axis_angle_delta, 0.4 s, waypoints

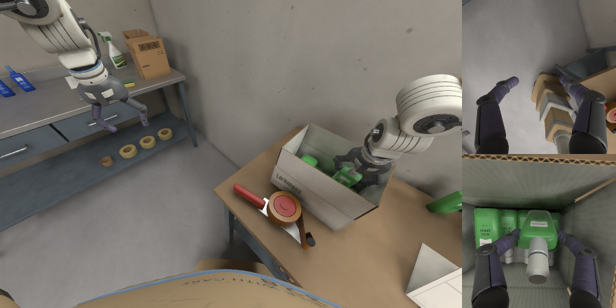R 411 -366 140, 26 -24 -94, -68 -74 0, 54, tips 0 -36 146, 0 34 146. L 441 332 280, 17 7 -98, 38 -92 0, 70, tips 0 44 146, 0 -43 146. Base. Head 4 48. Camera 97 5 562, 66 5 -75, 7 -100 0

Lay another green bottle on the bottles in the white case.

right position: -2.3 2.1 -2.0; rotation: 0.68 0.73 0.00 7.0; gripper: 3.9; thumb: 0.0 1.7 -0.3; index: 0.0 -2.4 -0.6
left position: 0.0 0.0 0.0; gripper: 7.0; thumb: 0.0 0.1 0.0; index: 0.0 0.0 0.0
base: 0.0 0.0 0.0
